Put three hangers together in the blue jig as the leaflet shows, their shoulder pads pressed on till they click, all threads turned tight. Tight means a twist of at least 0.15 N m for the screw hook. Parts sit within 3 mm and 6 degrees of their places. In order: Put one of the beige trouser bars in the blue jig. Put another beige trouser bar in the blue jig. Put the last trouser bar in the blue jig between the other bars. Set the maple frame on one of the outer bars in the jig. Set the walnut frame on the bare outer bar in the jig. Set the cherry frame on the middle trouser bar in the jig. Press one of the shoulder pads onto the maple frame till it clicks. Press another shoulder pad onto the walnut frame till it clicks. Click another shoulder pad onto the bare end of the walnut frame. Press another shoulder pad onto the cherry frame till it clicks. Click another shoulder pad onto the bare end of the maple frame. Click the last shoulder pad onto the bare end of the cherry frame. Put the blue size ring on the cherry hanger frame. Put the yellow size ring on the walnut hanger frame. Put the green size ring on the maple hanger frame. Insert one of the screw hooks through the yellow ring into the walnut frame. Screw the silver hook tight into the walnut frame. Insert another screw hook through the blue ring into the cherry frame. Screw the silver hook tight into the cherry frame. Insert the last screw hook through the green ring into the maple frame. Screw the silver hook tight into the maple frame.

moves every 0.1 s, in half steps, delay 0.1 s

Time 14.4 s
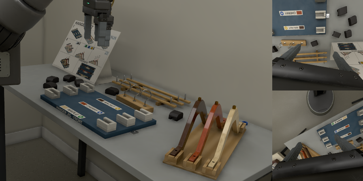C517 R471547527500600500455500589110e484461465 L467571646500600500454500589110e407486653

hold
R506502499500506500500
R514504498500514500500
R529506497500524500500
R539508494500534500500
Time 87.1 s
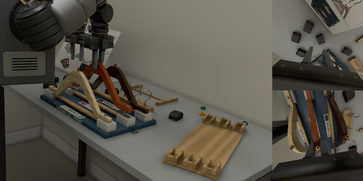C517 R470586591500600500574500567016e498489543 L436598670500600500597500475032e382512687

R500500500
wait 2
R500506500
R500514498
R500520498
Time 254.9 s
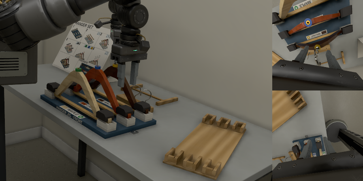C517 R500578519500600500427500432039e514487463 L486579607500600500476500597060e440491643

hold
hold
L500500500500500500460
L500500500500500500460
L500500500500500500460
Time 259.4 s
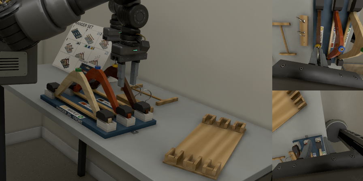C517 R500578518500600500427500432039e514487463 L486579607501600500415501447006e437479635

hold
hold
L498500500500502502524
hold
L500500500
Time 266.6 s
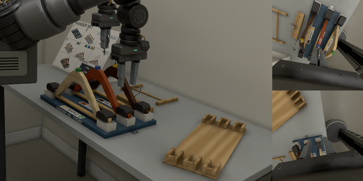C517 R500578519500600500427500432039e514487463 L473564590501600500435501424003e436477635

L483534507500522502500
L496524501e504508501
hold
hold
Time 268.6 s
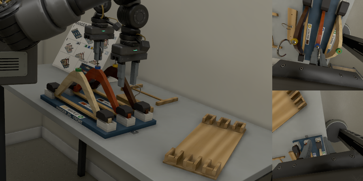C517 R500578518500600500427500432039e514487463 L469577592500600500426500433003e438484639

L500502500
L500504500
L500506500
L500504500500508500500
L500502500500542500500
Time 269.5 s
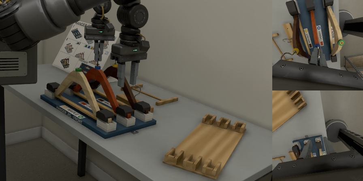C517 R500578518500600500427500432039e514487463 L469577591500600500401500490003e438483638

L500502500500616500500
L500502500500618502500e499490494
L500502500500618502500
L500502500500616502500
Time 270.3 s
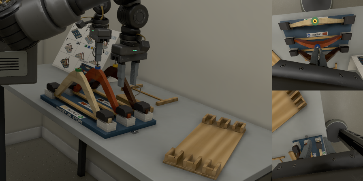C517 R500578518500600500427500432039e514487463 L469577591500600500461500592003e437481637

hold
hold
L498502500500500500540
L498502500500500500540
L498502500500498500540
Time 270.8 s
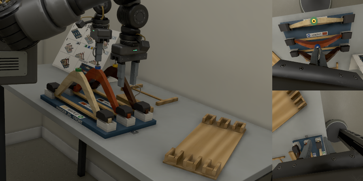C517 R500578518500600500427500432039e514487463 L469577592500600500462500593003e437481637

L500502500500498502540
L500498500500498500540
L500498498500500500500
hold
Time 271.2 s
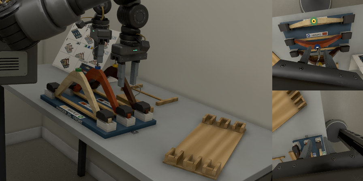C517 R500578519500600500427500432039e514487463 L469578592500600500462500592049e437481637

hold
L500500500500476500500e498496498
L500500502500430500500
L500500500500392500500
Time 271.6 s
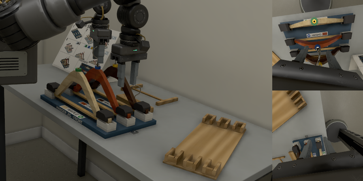C517 R500578518500600500427500432039e514487463 L469578591500600500459500591060e437481637

L500500500500376500500
L500500500500374500500e503508505
L500500502500372500500
L500500500500374500500
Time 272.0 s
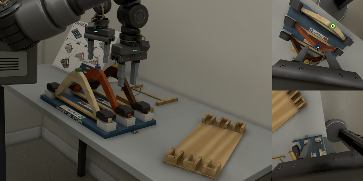C517 R500578518500600500427500432039e514487463 L469578591500600500408500539060e438482638

L500500500500374498500
L500500500500372498500e501506504
L498500500500372500500
L498500500500374500500
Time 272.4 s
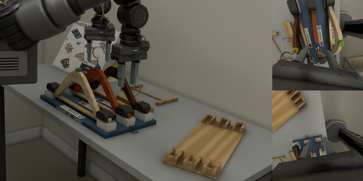C517 R500578518500600500427500432039e514487463 L469578591500600500409500458060e438484639

L500500500500374500500
L500500500500374500500e502506502
L500500500500372500500
L500500500500372500500
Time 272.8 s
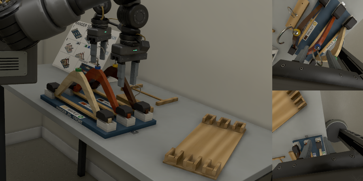C517 R500578518500600500427500432039e514487463 L469578591500600500480500402060e439486640

L500500500500374500500
L500500500500374500500e502506502
L498500500500372500500
L498500500502374500500
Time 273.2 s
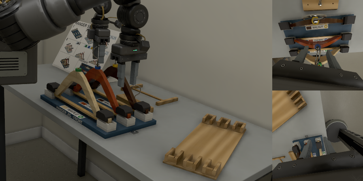C517 R500578518500600500427500432039e514487463 L469578591500600500551500414060e439488641

L498500500500374500500e502504500
L500500500500374500500e497486491
L500498500500372500500
L500498500500372500500e499494496
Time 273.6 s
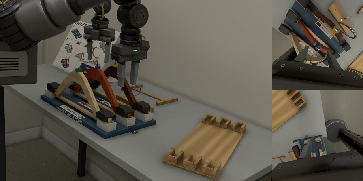C517 R500578518500600500427500432039e514487463 L469578591500600500598500479060e439488641

L500500500500372500500
L500500500500374500500
L500500500500372500500e504508503
L500500500500374500500
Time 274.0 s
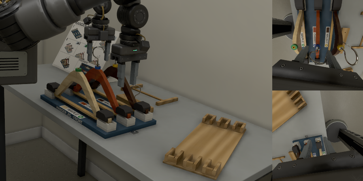C517 R500578518500600500427500432039e514487463 L469578591500600500574500567060e439488641

L500500500500374500500
L498500500500398500500
L500500500500440500500
hold
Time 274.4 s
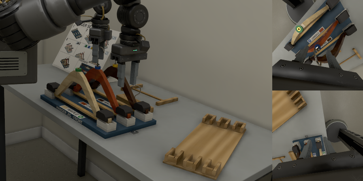C517 R500578518500600500427500432039e514487463 L469578591500600500515500599060e440490642

hold
hold
L498500500500500500460
L498500500500500500460
L500500500500500500460
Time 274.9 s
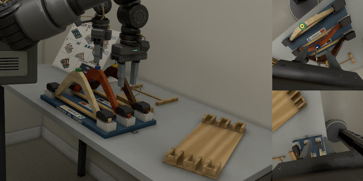C517 R500578518500600500427500432039e514487463 L469578591500600500506500600060e440490642

L500500500500502500460
L500500500500500500467
hold
hold
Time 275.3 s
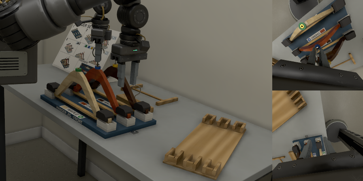C517 R500578518500600500427500432039e514487463 L469578591500600500507500600005e440490642

hold
L500500500500526500500e496492497
L500500500500570500500
L500500500500608500500
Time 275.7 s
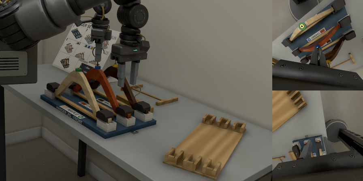C517 R500578518500600500427500432039e514487463 L469578591500600500516500599003e440489641

L500500500500624500500
L500500500500628500500e497488495
L500500500500628500500
L498500500500626500500
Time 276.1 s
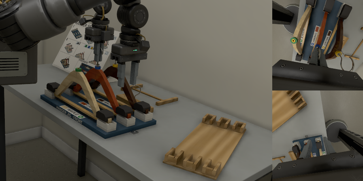C517 R500578519500600500427500432039e514487463 L469578591500600500575500566003e439488641

L498500500500626500500e497488495
L500500500500626500500
L500500500500628500500
L500500500500628500500
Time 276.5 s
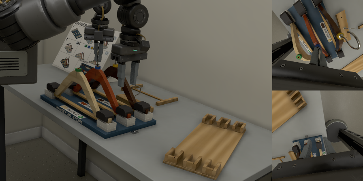C517 R500578518500600500427500432039e514487463 L469578591500600500599500489003e439486640

L500500500500628500500e495488493
L500500500500628500500
L500500500500626500500
L500500500500626500500
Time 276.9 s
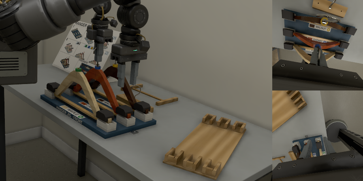C517 R500578518500600500427500432039e514487463 L469578591500600500559500419003e438484639

L500500500500628500500e497488493
L500500500500628500500
L500500500502628500500
L498500500502628500500
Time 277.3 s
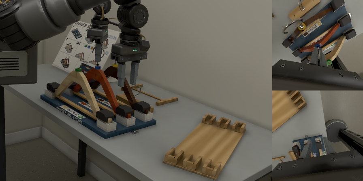C517 R500578519500600500427500432039e514487463 L469578591500600500480500402003e438482638

L500500500500628500500e497490493
L500500502500628502500
L500500502500626502500
L498500500502628500500
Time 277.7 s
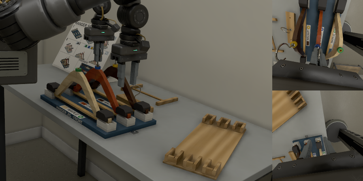C517 R500578518500600500427500432039e514487463 L469578591500600499414500449003e437481637

L498500500502626500500e498486489
L500500500500626500500
L500500500500628500500
L500500500500628500500e498488489
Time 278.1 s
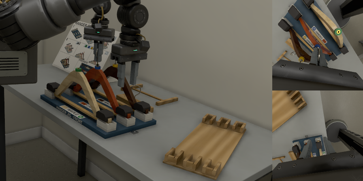C517 R500578518500600500427500432039e514487463 L469578591500600500404500529003e437479636

L500500500500628500500
L500500500500602500500
L500500500500556500500
hold
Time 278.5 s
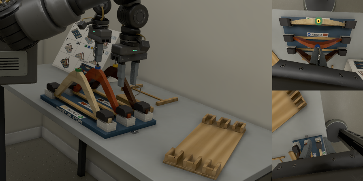C517 R500578518500600500427500432039e514487463 L469578591500600500459500591003e436477635

L500500500500502500500
hold
L500500500500500500540
L500500500500500500540
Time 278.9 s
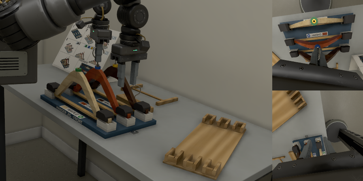C517 R500578518500600500427500432039e514487463 L469578591500600500462500592003e436477635

L500500500500500500540
L500500500500500500540
L498500500500500500528
hold
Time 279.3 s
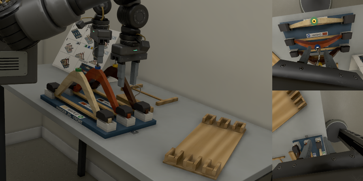C517 R500578518500600500427500432039e514487463 L469578591500600500462500592046e436477635

hold
L500498500
L500498500500492500500
L500498500500454500500
L500500500500410500500
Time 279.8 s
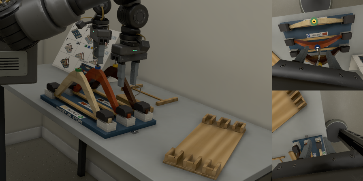C517 R500578518500600500427500432039e514487463 L469578591500600500461500592060e436477635

L500500500500382500500e501506504
L500500500500374500500
L500500500500372500500
L500500500500374498500
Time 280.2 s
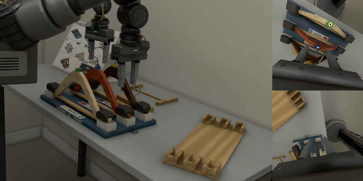C517 R500578518500600500427500432039e514487463 L469578591500600499408500538060e437479636

L500500502502374498500e503508505
L500500500500374500500
L500500500500372500500e502506502
L500500500500372500500
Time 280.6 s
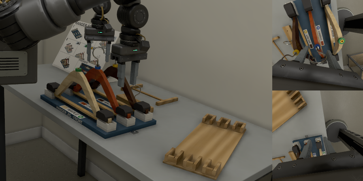C517 R500578519500600500427500432039e514487463 L469578591500600500405500468060e437481637

L500500500500374500500
L500500500500374500500e503508505
L500500500500372500500
L500500500500374500500
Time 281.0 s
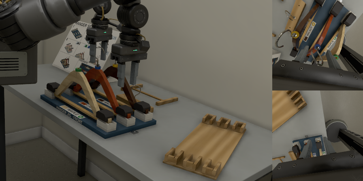C517 R500578518500600500427500432039e514487463 L469578591500600500461500408060e438483638

L498500500500374498500
L500500500500374500500e502506502
L498500500500372500500
L500500500500372500500
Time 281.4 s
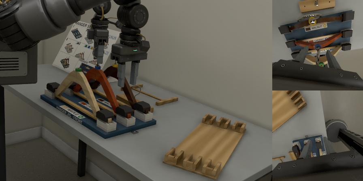C517 R500578518500600500427500432039e514487463 L469578591500600500551500414060e438484639

L500500500500372500500
L500500500500372500500e504506503
L500500500500374500500
L498500500502374500500
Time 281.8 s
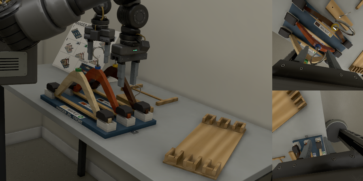C517 R500578518500600500427500432039e514487463 L469578591500600500595500470060e439486640

L498500500500374500500
L500500500500372500500e502508502
L500500500500374500500
L500500500500372500500
